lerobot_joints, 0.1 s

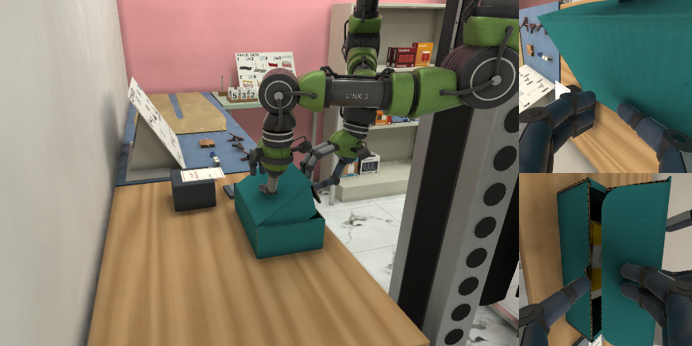R joints -65 -22 104 -10 -75 55, 307 14 116, 77 16 -62, 61 12 78, 33, tips 0 -26 145, 12 25 146, -12 24 146. L joints -17 -3 94 2 -90 -66, 436 18 134, 8 -66 -75, -9 74 -67, 23, tips 0 21 146, 12 -19 147, -12 -18 146. Torso joints 833. Base. Camera 610 748 464, -21 -90 -39, -97 23 0
{"right_j1.pos": -64.7, "right_j2.pos": -21.8, "right_j3.pos": 104.2, "right_j4.pos": -9.5, "right_j5.pos": -75.3, "right_j6.pos": 55.0, "right_grip.pos": 26, "right_thumb_x.pos": 0.0, "right_thumb_y.pos": -25.9, "right_thumb_z.pos": 145.2, "right_index_x.pos": 11.5, "right_index_y.pos": 25.2, "right_index_z.pos": 146.1, "right_middle_x.pos": -11.5, "right_middle_y.pos": 23.9, "right_middle_z.pos": 146.0, "left_j1.pos": -17.3, "left_j2.pos": -3.2, "left_j3.pos": 94.4, "left_j4.pos": 1.6, "left_j5.pos": -90.5, "left_j6.pos": -65.7, "left_grip.pos": 18, "left_thumb_x.pos": 0.0, "left_thumb_y.pos": 21.2, "left_thumb_z.pos": 145.8, "left_index_x.pos": 11.5, "left_index_y.pos": -19.0, "left_index_z.pos": 146.5, "left_middle_x.pos": -11.5, "left_middle_y.pos": -18.3, "left_middle_z.pos": 146.1, "t1.pos": 833.1, "forward.pos": 0.0, "left.pos": 0.0, "turn_left.pos": 0.0}

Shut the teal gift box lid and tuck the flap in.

{"right_j1.pos": -64.1, "right_j2.pos": -20.5, "right_j3.pos": 100.9, "right_j4.pos": -11.1, "right_j5.pos": -72.8, "right_j6.pos": 56.6, "right_grip.pos": 27, "right_thumb_x.pos": 0.0, "right_thumb_y.pos": -25.9, "right_thumb_z.pos": 145.2, "right_index_x.pos": 11.5, "right_index_y.pos": 25.3, "right_index_z.pos": 146.0, "right_middle_x.pos": -11.5, "right_middle_y.pos": 25.9, "right_middle_z.pos": 147.0, "left_j1.pos": -17.8, "left_j2.pos": -4.6, "left_j3.pos": 96.8, "left_j4.pos": 1.7, "left_j5.pos": -91.5, "left_j6.pos": -65.2, "left_grip.pos": 19, "left_thumb_x.pos": 0.0, "left_thumb_y.pos": 22.6, "left_thumb_z.pos": 146.0, "left_index_x.pos": 11.5, "left_index_y.pos": -18.5, "left_index_z.pos": 146.7, "left_middle_x.pos": -11.5, "left_middle_y.pos": -18.4, "left_middle_z.pos": 145.7, "t1.pos": 833.0, "forward.pos": 0.0, "left.pos": 0.1, "turn_left.pos": 0.0}
